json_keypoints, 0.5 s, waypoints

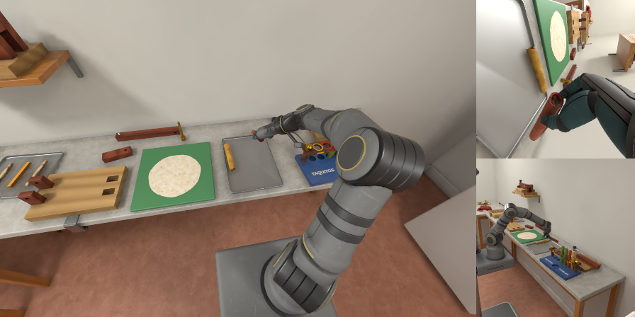R 537 -34 112, 59 1 -81, -1 100 0, 10, tips 13 23 105, 12 55 105, 6 36 57. Base. Head -10 50. Camera 15 145 630, 63 -11 -77, -17 -99 0
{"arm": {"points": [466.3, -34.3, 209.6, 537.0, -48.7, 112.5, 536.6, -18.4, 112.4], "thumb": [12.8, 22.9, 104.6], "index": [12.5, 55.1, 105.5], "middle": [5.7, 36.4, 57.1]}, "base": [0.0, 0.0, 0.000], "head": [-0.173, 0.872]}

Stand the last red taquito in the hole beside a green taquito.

{"arm": {"points": [470.8, -33.7, 251.1, 541.4, -42.9, 154.0, 541.1, -22.9, 153.9], "thumb": [12.9, 27.5, 103.1], "index": [13.8, 49.1, 104.0], "middle": [5.7, 36.4, 57.0]}, "base": [-0.1, 0.0, 0.000], "head": [-0.171, 0.872]}
